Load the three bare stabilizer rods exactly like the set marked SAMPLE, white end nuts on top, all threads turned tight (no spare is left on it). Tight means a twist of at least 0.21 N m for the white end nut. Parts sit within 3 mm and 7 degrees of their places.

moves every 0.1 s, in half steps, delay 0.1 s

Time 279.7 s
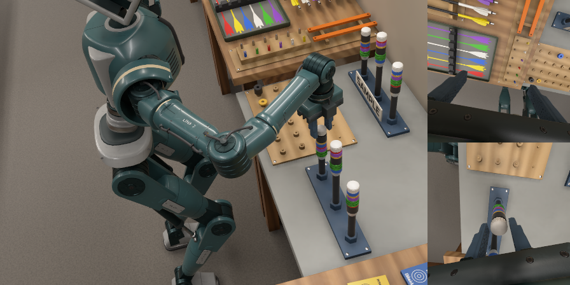C545 R527766508500600501578500562037e472724458 L504719670500600500521500402110e431682681

R500500500500392498500e498494498
R500500500500394498500
R500500500500394498500
R500500500498394500500
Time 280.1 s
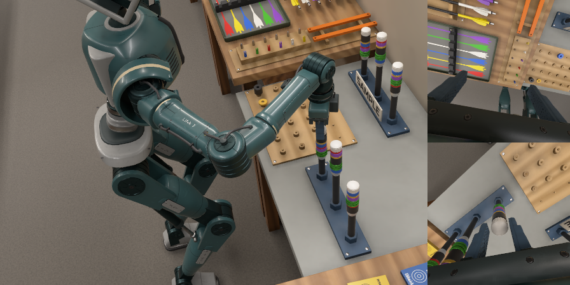C545 R527766508500600500510500599037e471723458 L504719670501600500521500402110e431682681

R500500500498404500478
R500500500500454500500
R500500500500512500500
R502500498500562500500
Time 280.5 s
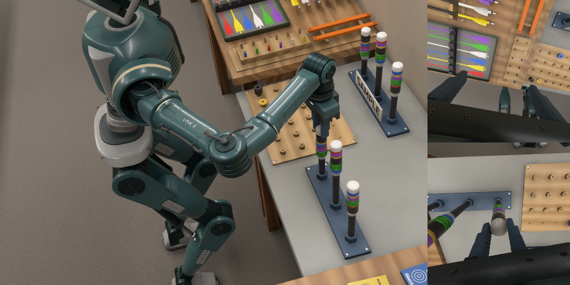C545 R527766508500600500462500593028e472724458 L504719670500600500521500402110e431682681

R502500498500592500500
R502500498500606500500e498496498
R502500498500608502500
R502500498500608502500
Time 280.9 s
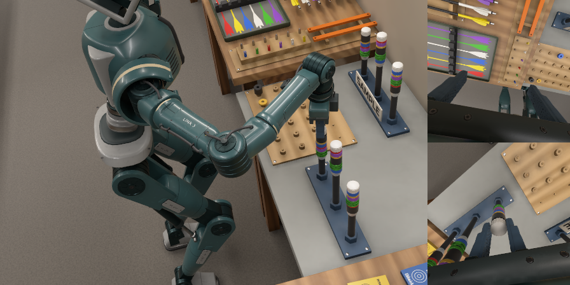C545 R527766508500600500527500596027e472724458 L504719670500600500521500402110e431682681

R502500498500608500500
R501500496500606500500
R501500496500606500500e495494497
R499500496500608500500
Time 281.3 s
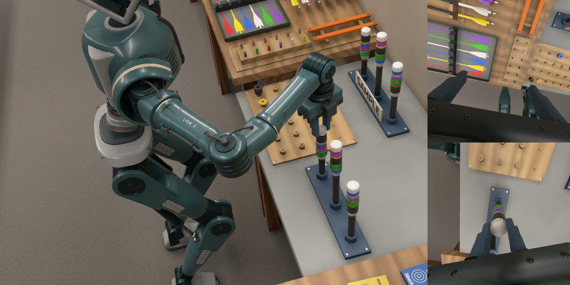C545 R527767508500600500587500549027e472724458 L504719670500600500521500402110e431682681

R499500496500608502500
R499500496500608502500
R499500496500608502500
R499500496500608502500
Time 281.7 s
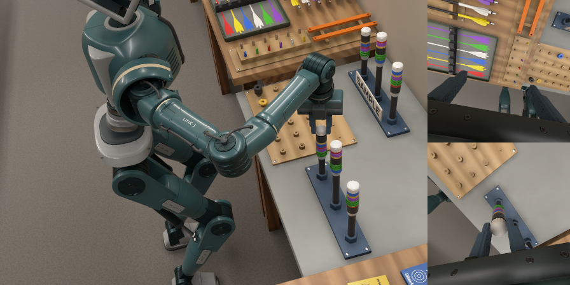C545 R527767508500600500596500472027e472724458 L504719670500600500521500402110e431682681

R499500496500608502500e498494500 Le500500498
R499500496500606502500
R499500496502606502500
R499500496502608502500
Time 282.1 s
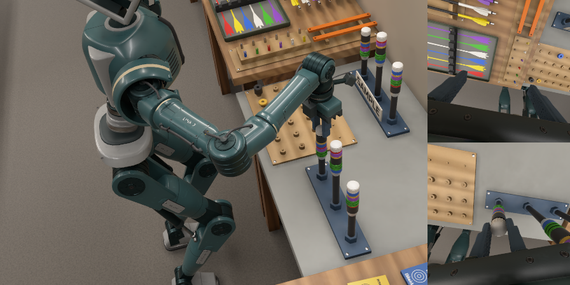C545 R527767508501600500549499413027e472723458 L504719670500600500521500402110e431682681

R499500496502608502500
R500500498502606502500
R500500498502608502500e495494497
R500500498502608502500
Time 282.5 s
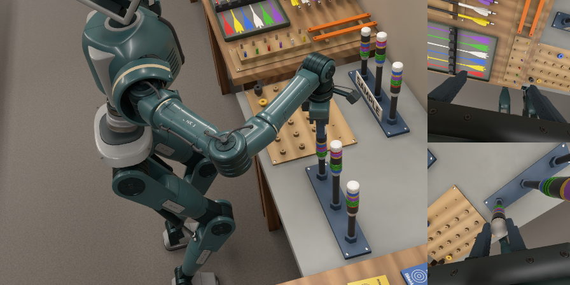C545 R527767508500600500472500404027e472724458 L504719670500600500521500402110e431682681

R500500498502608502500
R500500498502606502500
R500500498500606502500
R500500498500606502500
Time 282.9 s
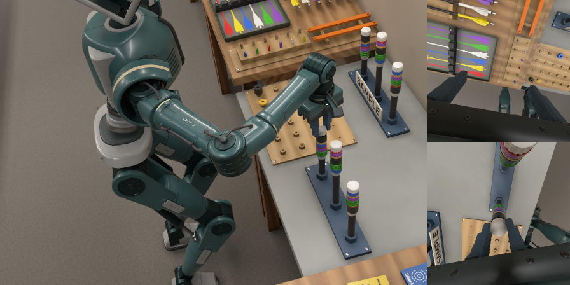C545 R527767508500600500412500452027e472723458 L504719670500600500521500402110e431682681

R500500498500606502500
R500500498500604502500e498494498
R500500498500598502500
R500500498500562502500
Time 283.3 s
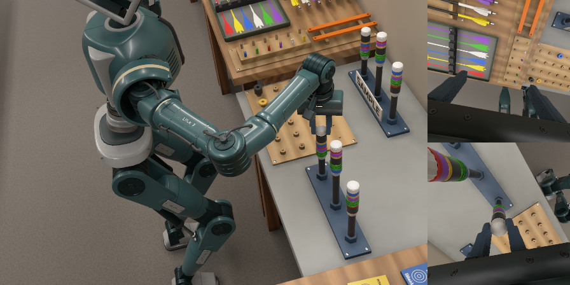C545 R527767508500600500404500528027e472723458 L504719670500600500521500402110e431682681

hold
hold
hold
R500500498500492502510
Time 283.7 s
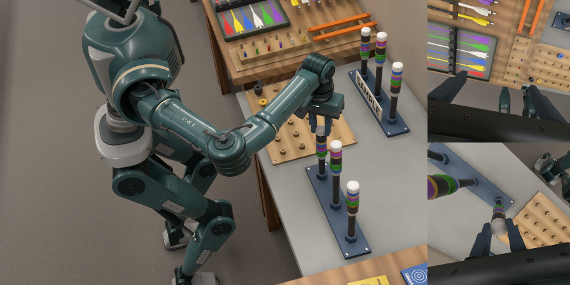C545 R527767508500600500411500545027e471723458 L504719670500600500521500402110e431682681

R500500498500476502500
R500500500500442500500
R500500502500412500500
R500500500500396500500
